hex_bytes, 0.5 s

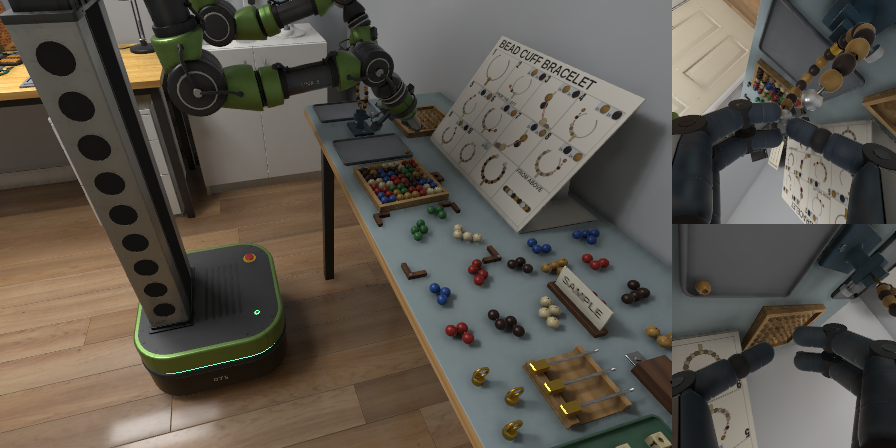R 167 422 947, 18 65 74, -74 -40 54, 15, tips 0 -16 129, 12 15 131, -12 15 130. L 82 354 1041, 4 66 -75, 70 51 49, 2, tips 0 10 129, 12 -11 132, -12 -8 130. Base. Camera 1308, 0 63 77, 100 0 0

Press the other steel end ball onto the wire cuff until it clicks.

800800800800800800E328008008008008008008008008008038038458537FF820FED800800800800800800800800800800800800
